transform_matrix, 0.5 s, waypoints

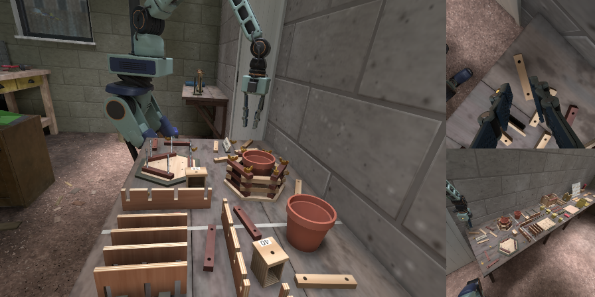R 511 -227 97, 0 0 -100, 92 -40 0, 30. Base. Camera 401 -1106 334, 1 92 -38, 100 3 8
matrix: 0.396 0.918 -0.004 0.511 0.918 -0.396 -0.001 -0.227 -0.002 -0.003 -1.000 0.097; gripper: 0.030
base: 0.000 0.000 0.000

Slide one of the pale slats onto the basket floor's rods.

matrix: 0.404 0.915 0.005 0.511 0.915 -0.404 -0.003 -0.237 -0.001 0.006 -1.000 0.055
